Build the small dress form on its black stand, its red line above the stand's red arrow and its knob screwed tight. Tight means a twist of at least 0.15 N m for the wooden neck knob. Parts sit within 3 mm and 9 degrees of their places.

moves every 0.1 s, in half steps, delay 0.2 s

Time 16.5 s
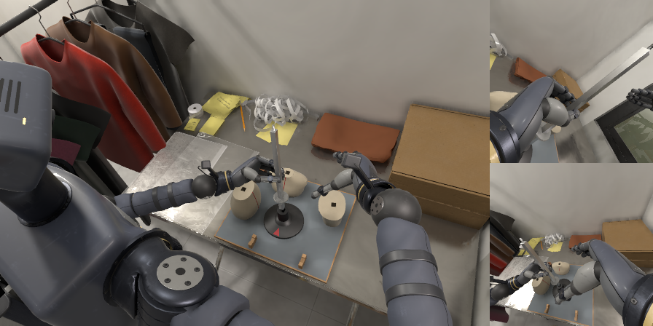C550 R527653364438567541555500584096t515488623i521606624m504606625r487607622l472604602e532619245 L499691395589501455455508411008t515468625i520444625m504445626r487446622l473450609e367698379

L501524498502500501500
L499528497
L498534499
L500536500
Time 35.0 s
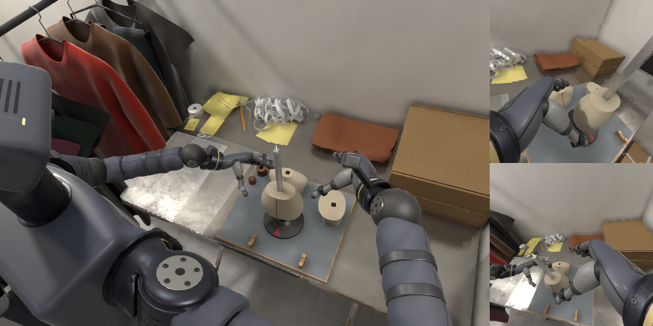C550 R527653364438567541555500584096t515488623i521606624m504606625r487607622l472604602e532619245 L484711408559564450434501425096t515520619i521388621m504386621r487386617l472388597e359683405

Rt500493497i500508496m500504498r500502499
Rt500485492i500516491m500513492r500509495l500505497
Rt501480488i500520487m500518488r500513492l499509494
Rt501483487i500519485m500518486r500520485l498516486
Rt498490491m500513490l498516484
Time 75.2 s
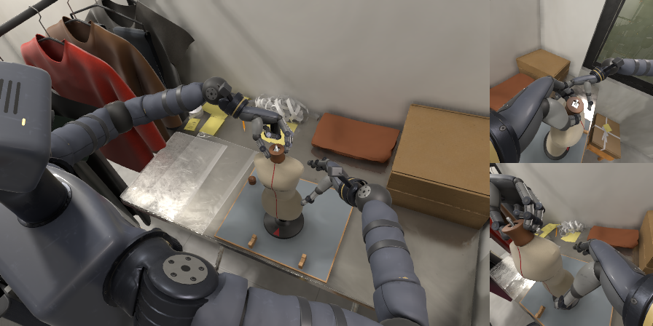C550 R518690387428566521527499596096t515482619i521612622m504613622r487613618l472611598e540645275 L499664395521565427403502474031t514478624i523432625m506432626r490457556l478458551e388652429

Lt500493499i500504499m500503499
Lt500501500i500499500m500499500
Lt499502500i500498500m500498500
Lt499503500i499497500m500497500
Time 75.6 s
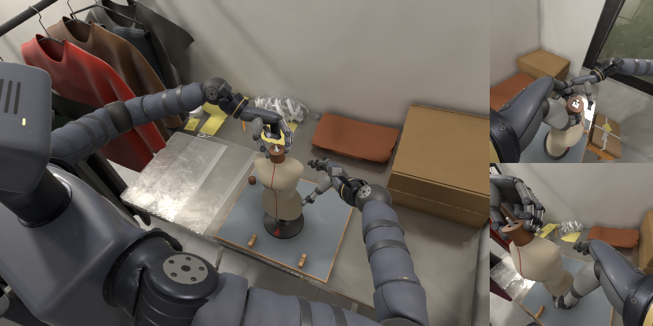C550 R518690387428566521527499596096t515482619i521612622m504613622r487613618l472611598e540645275 L499664395521565427403502474033t515479625i524431626m507431626r490457556l478458551e388652429

Lt499504500i500496500m500496500
Lt500510500i500489500m500488500r500502503l500501504
Lt500511500i500487500m500486500r500502506l500501503
Lr500501505l501502506
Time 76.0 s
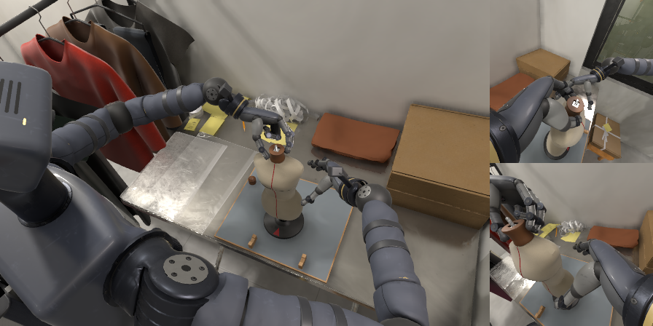C550 R518690387427566521527499596096t515482619i521612622m504613622r487613618l472611598e540645275 L499664395521565427403502474044t514484625i524425626m507425626r490458557l478459551e388652429

Lr500500503l500501503
Lt500501500r500500502l500500503
Lr500500502l500500502
L499500504r500500502
L496496513r500500502
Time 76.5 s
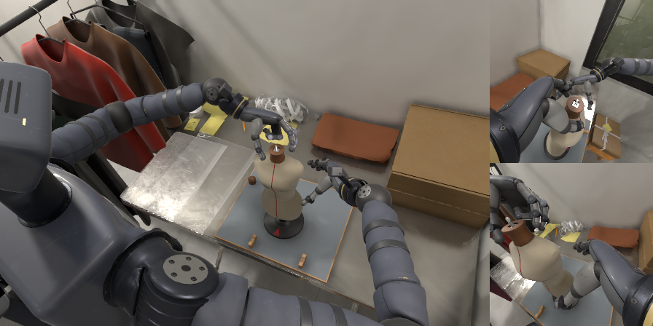C550 R518690387428566521527499596096t515482619i521612622m504613622r487613618l472611598e540645275 L499664395521565427403502474062t514492625i523415626m507414626r490459563l478460558e388652429

L493492527r500500502l501500501
L487486546l501500501
L484484556r500501501
L484486549r500501501
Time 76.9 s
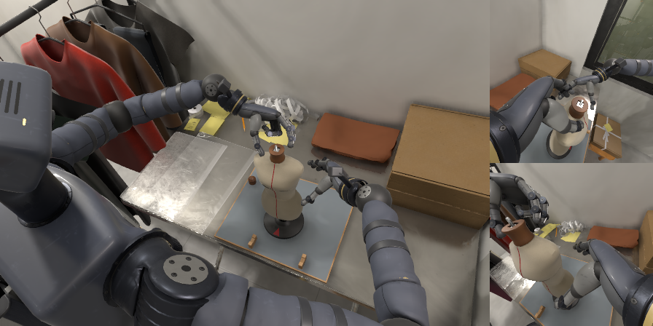C550 R518690387427566521527499596096t515482619i521612622m504613622r487613618l472611598e540645275 L498663400521565427403502474062t514492625i523415626m507414626r490459565l479461559e386651430

L489490532
L495494515
L499498504
hold
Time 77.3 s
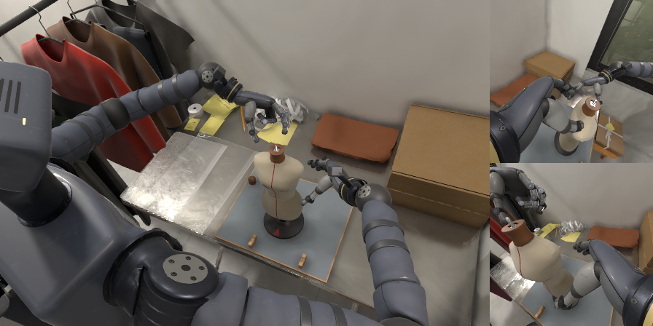C550 R518690387428566521527499596096t515482619i521612621m504613622r487613618l472611598e540645275 L496660408521565427403502474062t514492625i523415626m507414626r490460566l479461559e385650431

hold
R500502500501502504500t500503502i500494503m500495503r500495503l500494504 L496506507504496501500t501497500i500503500m500504500
R501504498503502509500t500504503m500494503r500494503 L489514515508492502500i500504500m500505500
R501506496505504516500 L479528525511484506500t500497500m500505500
R502506494507508523500t500505502m500497501 L472544533516478508500t500496500i500504500m500506500
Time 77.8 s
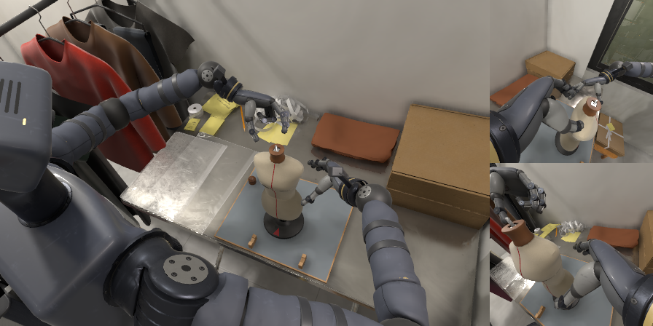C550 R519690387426564522528499596096t515483620i521609623m504611624r487611620l472608600e539646275 L495661409522566429404502472060t515491625i523416626m507416626r490460566l479461559e383650431

R502510492510510528500t500503501 L466560539520474511500i500504500
R501512492510510533500 L464568539522474511500t500496500e450494505
R501512492512508533500 L463572536521474513500t500496500
R502510492513508532500e470552490 L465572537521472513500t500495499i500503499m500502499
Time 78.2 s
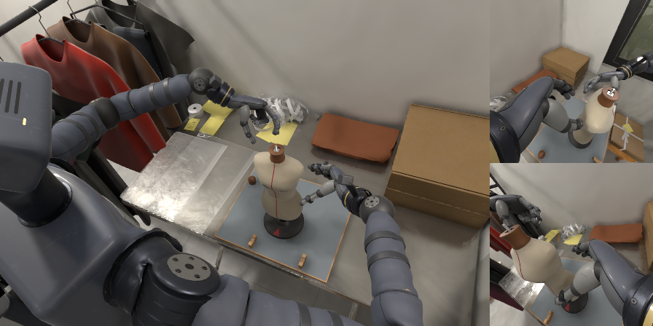C550 R519691386418548530533499594096t515488623i521604625m504607625r487607621l472605602e536652272 L489672417528576441410500457050t515487625i523421626m507422626r490460566l479461559e373649432

R502512494512510529500e466556489 L465574537520472515500t500498500i500501500m500500499
R502512494508510526500e467552491 L467574536520474517500m500499500
R499508496506506521500e474538496 L470574534519474519500t500501500
R499504497504502514500e482526498 L472574533517472518500
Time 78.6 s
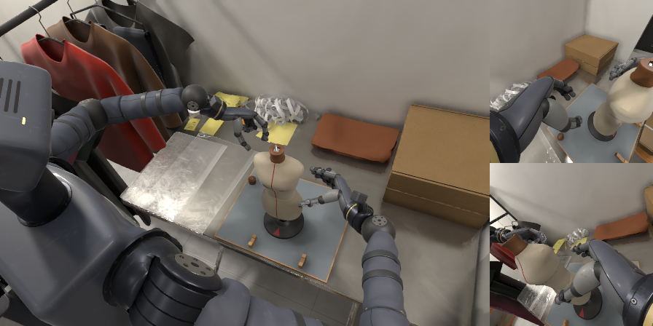C550 R519693385412526539540499592096t515488623i521604625m504607625r487607621l472605602e529663270 L482688426530586460420499440044t515483624i523424625m507424625r490460566l479461559e367651431

R501502498 L475574530517472518500
L477574526519474519500
L482574522518474521500
L486578517517472520500
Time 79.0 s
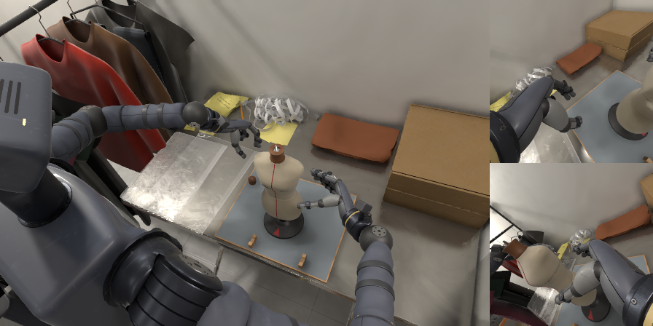C550 R519693384410518541542500591096t515487623i521604625m504607625r487607621l472605602e527666270 L476704433524594476434498425046t515483624i523423626m507422625r490460566l479461559e367656429

L492578512514472521500
L496576507514474521500
L500570500514476521500e554528478
L503562497511478518500e554524478
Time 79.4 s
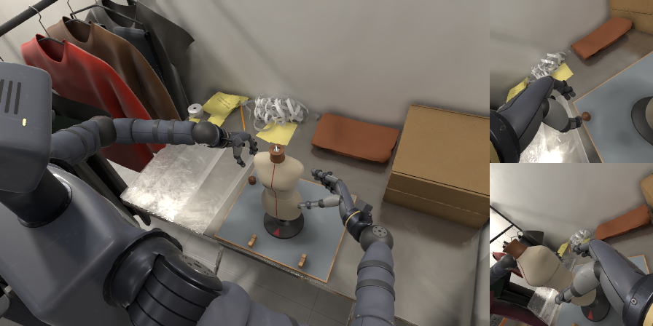C550 R519693384410518541541500591096t515487623i521604625m504607625r487607621l472605602e527666270 L473721437512599491450498413046t515483624i523423626m507422625r490460566l479461559e375664424

L503544497508482513500e542518480
L501528496505488510500
L501512498
hold
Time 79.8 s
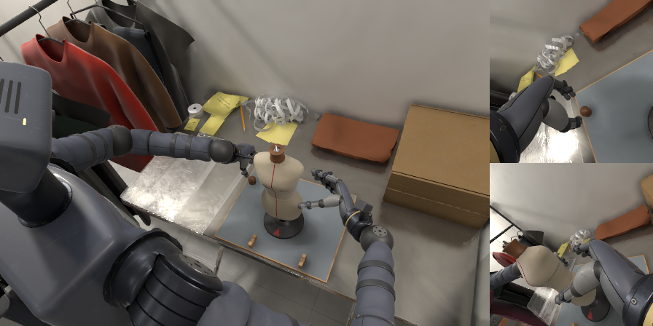C550 R519693384410518541541500591096t515487623i521604625m504607625r487607621l472605602e527666270 L473732437501600499464500407046t515483624i523423626m507422625r490460566l479461559e384668420

hold
hold
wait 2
R490502505502502501500 L500510500
R478504510e489516501 L500522500
